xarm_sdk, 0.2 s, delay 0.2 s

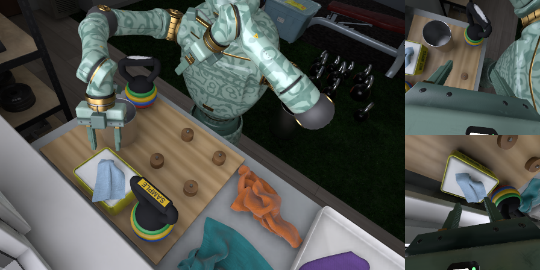R 690 -65 202, 27 20 -94, -55 83 1, 52. L 386 -3 335, -7 -52 -85, -99 12 0, 87. Base. Camera 941 296 782, -59 -22 -77, -51 85 15
right.set_servo_cartesian([689.7, -65.4, 201.6, 179.1, 19.7, -146.7])
right.set_gripper_position(404)
left.set_servo_cartesian([386.1, -3.3, 335.4, 179.8, -31.8, -96.9])
left.set_gripper_position(673)
base.move(0.0, 0.0, 0.0)

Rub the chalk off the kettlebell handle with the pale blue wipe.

right.set_servo_cartesian([731.3, -44.6, 171.5, 179.3, 22.9, -133.1])
left.set_servo_cartesian([386.2, -3.2, 335.3, 179.7, -31.8, -96.9])
base.move(0.1, 0.0, 0.0)
